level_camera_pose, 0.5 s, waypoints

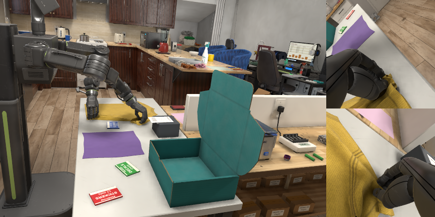R -81 509 1290, 3 100 0, 100 -3 1, 0, tips 14 40 101, 18 51 106, 4 49 105, -11 44 103, -24 45 92. L -363 509 1285, 0 100 0, -28 0 96, 0, tips 15 -39 101, 17 -51 106, 4 -48 105, -10 -43 103, -23 -44 92. Base. Camera 1302, 3 31 95, 100 -9 0
R480627573503600500600497501000t500500500i500500500m500500500r500500500l500500500 L409627571500600500472500596000t500500500i500500500m500500500r500500500l500500500 B500500500

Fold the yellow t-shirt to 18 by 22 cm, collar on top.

R481620576502600500600498502000t505531478i498473487m501487494 L409624572502600492472508596000t504470478i499526487m500511494l500499500
